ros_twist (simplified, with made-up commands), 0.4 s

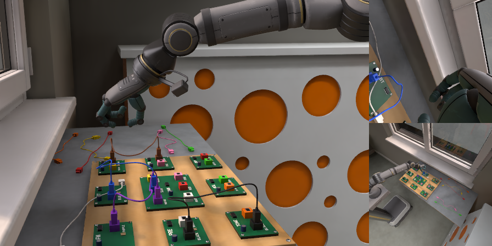R 611 -319 951, 0 -42 -91, 100 3 -1, 12, tips 15 22 91, 15 56 92, 6 36 62. Base. Camera 629 474 1133, -17 -96 -22, -98 18 -1

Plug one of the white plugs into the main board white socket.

twist: {linear: {x: 0.001, y: -0.016, z: -0.155}, angular: {x: -0.36, y: -0.05, z: 0.21}}
gripper: {position: 0.012}
thumb: {thumb_x: 0.000, thumb_y: 0.000, thumb_z: 0.000}
index: {index_x: 0.000, index_y: 0.000, index_z: 0.000}
middle: {middle_x: 0.000, middle_y: 0.000, middle_z: 0.000}
cmd_vel: {linear: {x: 0.000, y: 0.000}, angular: {z: 0.000}}
